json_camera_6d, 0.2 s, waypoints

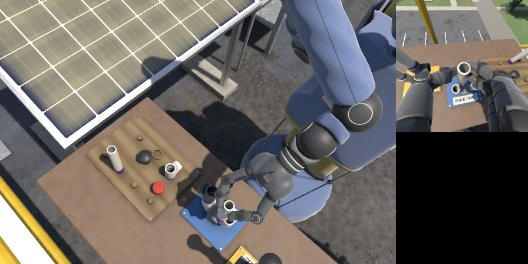R 77 185 730, -67 64 38, -56 -77 32, 17, tips 0 -19 175, 15 18 177, -15 21 177. Base. Camera 939, 8 -48 -87
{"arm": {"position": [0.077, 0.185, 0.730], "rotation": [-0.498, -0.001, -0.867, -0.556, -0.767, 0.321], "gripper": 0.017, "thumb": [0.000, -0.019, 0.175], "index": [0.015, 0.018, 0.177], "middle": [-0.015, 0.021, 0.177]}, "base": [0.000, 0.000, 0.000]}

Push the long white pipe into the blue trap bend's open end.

{"arm": {"position": [0.082, 0.179, 0.739], "rotation": [-0.503, 0.004, -0.864, -0.559, -0.764, 0.322], "gripper": 0.002, "thumb": [0.000, 0.003, 0.165], "index": [0.015, 0.002, 0.171], "middle": [-0.015, 0.000, 0.169]}, "base": [0.000, 0.000, 0.000]}
